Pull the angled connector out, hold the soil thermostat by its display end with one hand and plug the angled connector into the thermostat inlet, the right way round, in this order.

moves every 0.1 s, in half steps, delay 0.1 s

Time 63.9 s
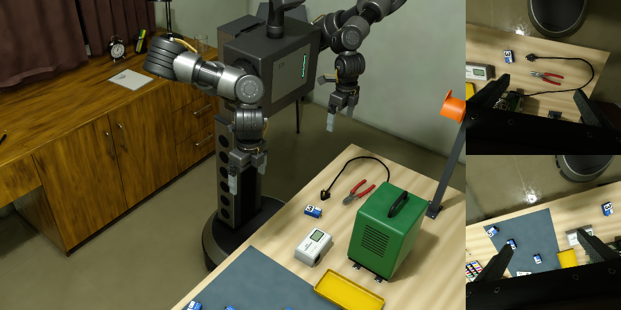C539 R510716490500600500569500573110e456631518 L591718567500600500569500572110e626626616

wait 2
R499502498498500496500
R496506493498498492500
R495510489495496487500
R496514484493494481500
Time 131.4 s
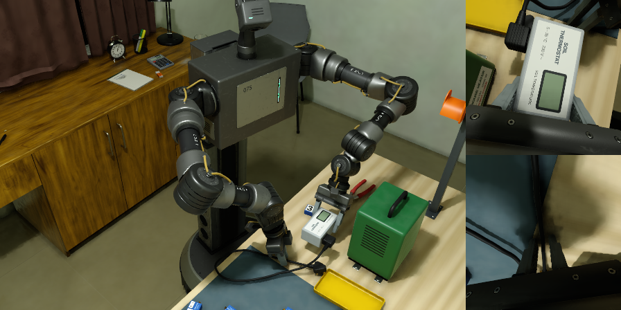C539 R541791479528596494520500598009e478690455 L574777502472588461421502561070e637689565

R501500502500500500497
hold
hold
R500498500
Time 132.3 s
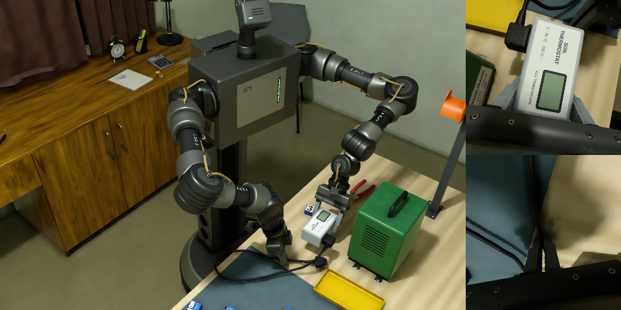C539 R541791479528596494520500598006e478690455 L574777502472588461421502561070e637689565

R492494515500480500500e491494496
R490494521500472500500e492492497
R486494525500464500500e487492497
R484496526500460500500e486494498
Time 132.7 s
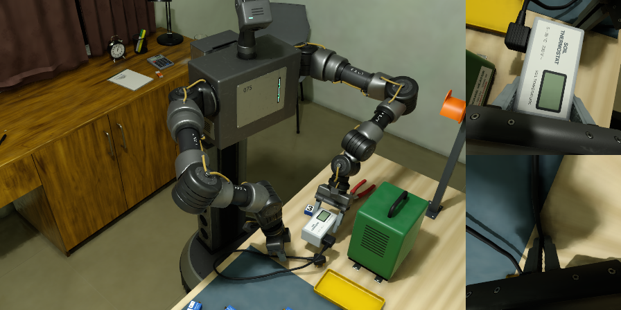C539 R539790482529596498505500600006e476688455 L574777502472588461421502561070e637690565

R484496526502458499500e485494497
R485500528500458500500e483510498
R485500528500460500500e479522499
R483500529500460500500e481518498
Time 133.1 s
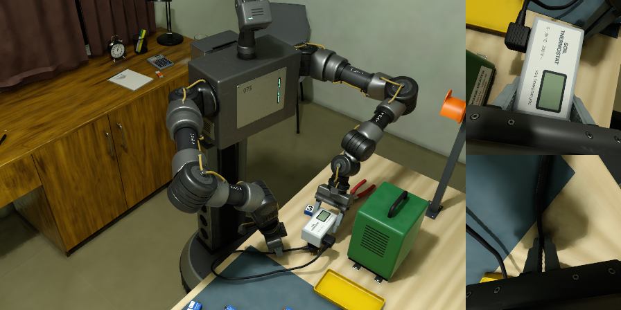C539 R537790487529596506481500598006e473688455 L574777502472588461421502561070e637690565

R482500527500460500500e490504498
R483500529500458500500
R483502529500458500500
R483500529500458500500
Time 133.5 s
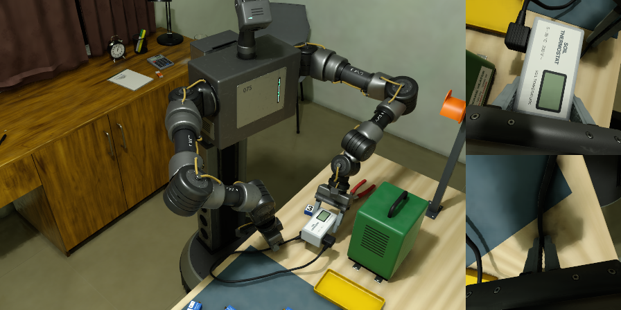C539 R534790492526596513455500589006e471690454 L574777502472588461421502561070e637689565

R484500526500462500500
R485500523500466500500
R489500517500474500500
R494500510500482500500
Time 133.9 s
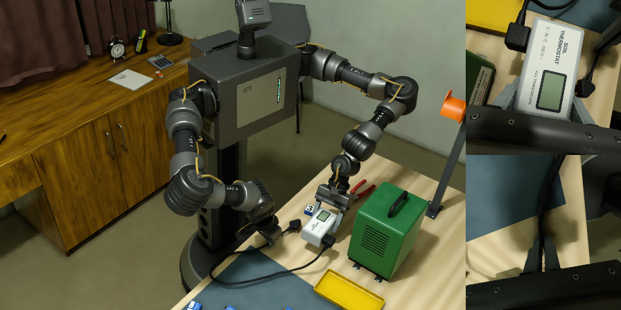C539 R530790497522596519433500575006e472690454 L574777502472588461421502561070e637690565

R496500506
hold
hold
hold
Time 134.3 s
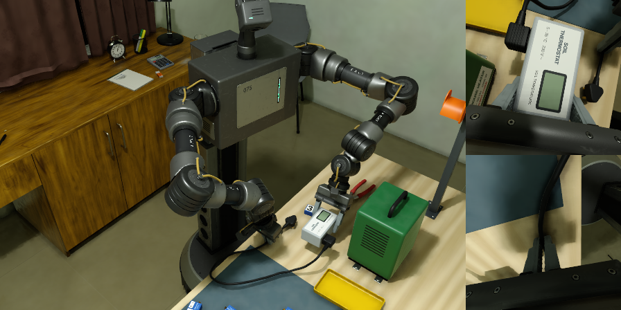C539 R530790499521596521428500569006e472691455 L574777502472588461421502561070e637690565

R500502500500500500526 L496502497
R500504500 L492510493
R500504500 L486522487
L484532481
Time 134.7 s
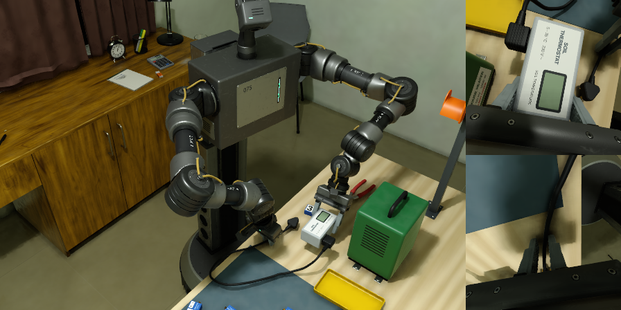C539 R530791499520596521428500569025e472691455 L573778502472588461421502561070e636690565

R499494498 L483538480
R498486496 L485540480500502500500
R495470496e496468500 L486538487
R494456492e488460499 L491536491
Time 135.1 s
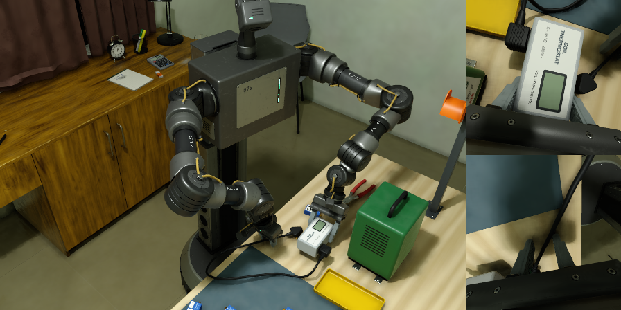C539 R529790498520596521428500569032e472690454 L570785498472588461420502561070e632696561

R490438485e475448499 L492528497
R485428476e465444502 L496522500
R483416466 L495514503
R481410458 L497508504
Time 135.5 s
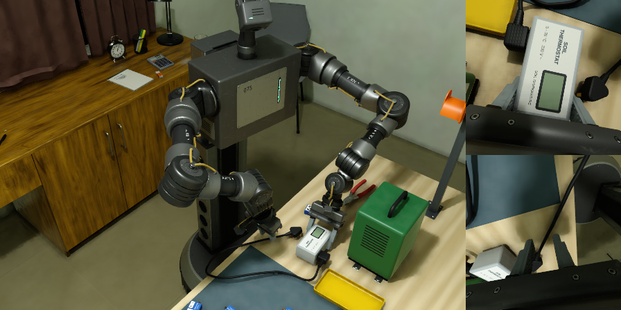C539 R527777495521596521428500569032e465677455 L570791496472587460420502560070e631701560

R479406455 L496504505
R478408453
R480416456e450440517
R483426462e459448517
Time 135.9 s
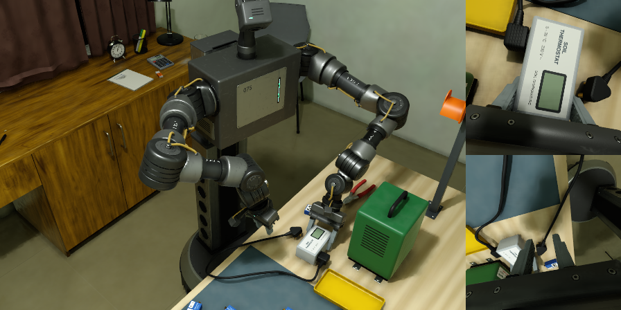C539 R524761487521596521428501569032e456668456 L570791496472587460420502560070e631702560

R488446472e475466513
R494466483
R498484492
R498494496
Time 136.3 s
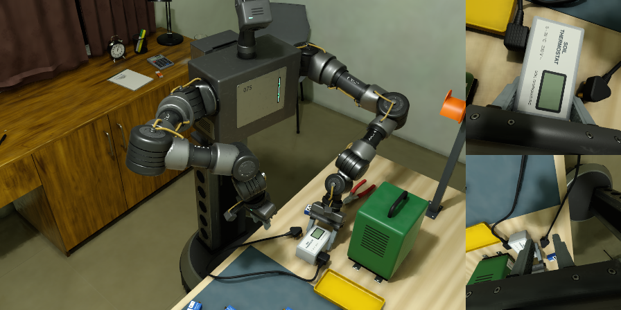C539 R521750481521596521428500569032e449661459 L570791496472587460420502560070e631702560

hold
hold
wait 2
R499502498
hold
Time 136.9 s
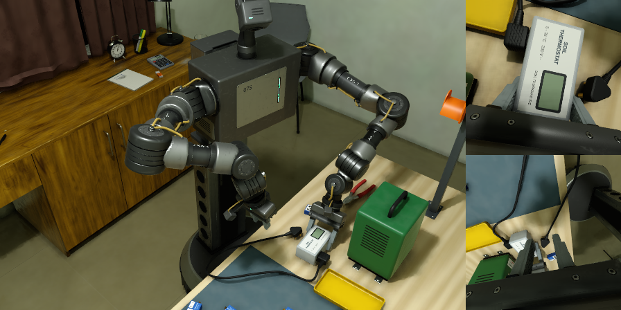C539 R521749481520596521428500569032e449661459 L570791496472587460420502560070e631702560

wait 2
L497504504502502499513
L498502505500500500500
hold
L498500505
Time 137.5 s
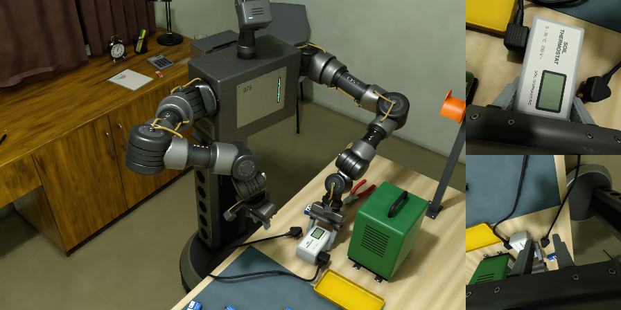C539 R521749480520596521428500569032e449661459 L570791496472587459419502559081e631702561

L499496503
L502488504
L503474505
L505462506
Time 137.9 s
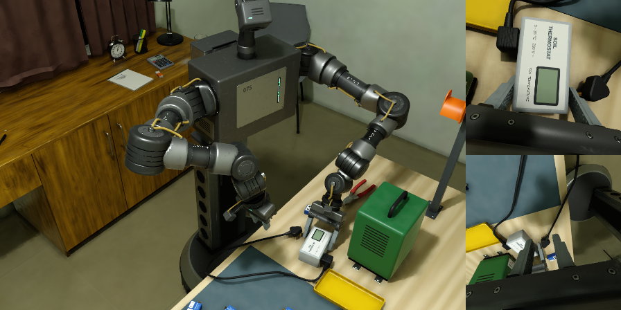C539 R521749480521596521428500569032e449661459 L570790497472587460420502560083e632700561

L505448509
L504436512503500501512
L501426515
L499422516500500500500e510436506
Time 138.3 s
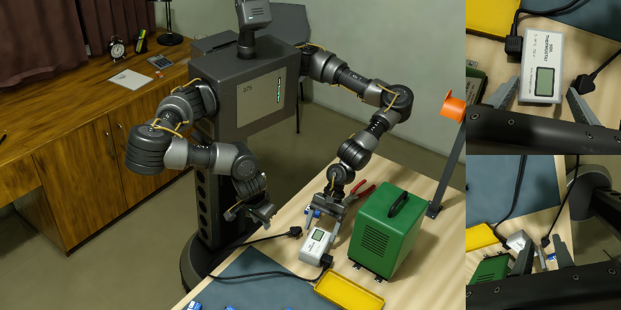C539 R521749480521596521428500569032e449661459 L570781498472587460420501560085e633694562

L496426518e505436506
L495434516
R500500500 L495454512
L496468506
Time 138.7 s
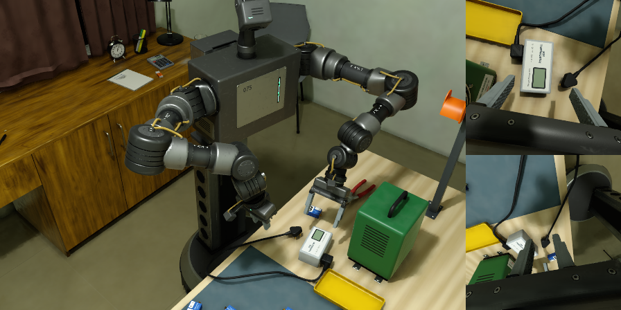C539 R521749480520596521428500569032e449661459 L570765502472587460420502560095e635681564

L497486504
hold
hold
L500500500
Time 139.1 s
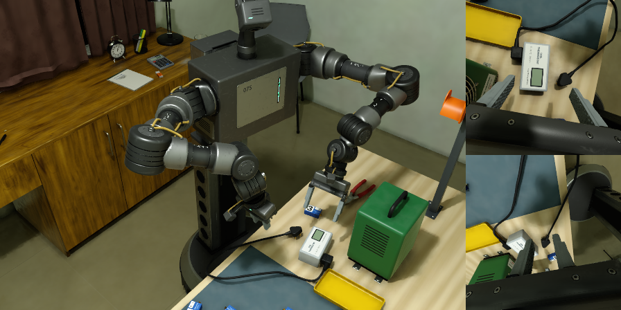C539 R521749480521596521428500569032e449661459 L569763503472587460420502560095e635679564

hold
hold
hold
hold
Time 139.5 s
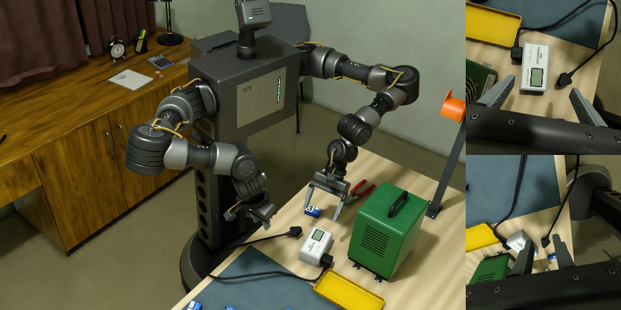C539 R521749480521596521428500569032e449661459 L569763503472587460420501560095e635679564

hold
hold
hold
hold
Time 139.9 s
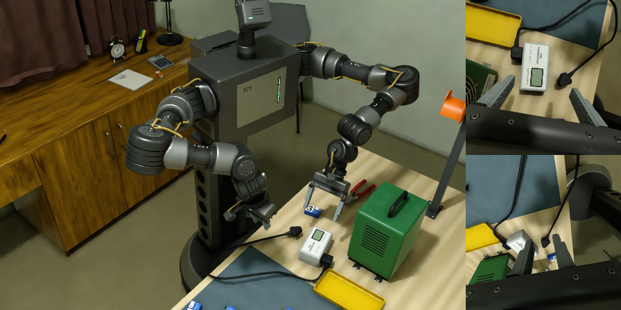C539 R521749480521596521428500569032e449661459 L569763503472587460420501560095e635679564

done
